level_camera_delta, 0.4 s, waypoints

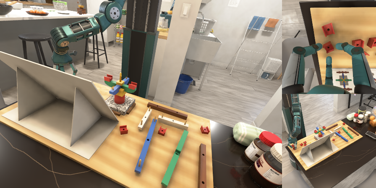R -380 392 706, 0 100 0, 61 0 -79, 44, tips 0 -30 153, 26 15 153, -26 15 152. Base. Camera 444, 6 54 84, 99 -12 0

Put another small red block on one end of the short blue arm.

R500525499500500500499t500500500i500500500m500500500 B500500500
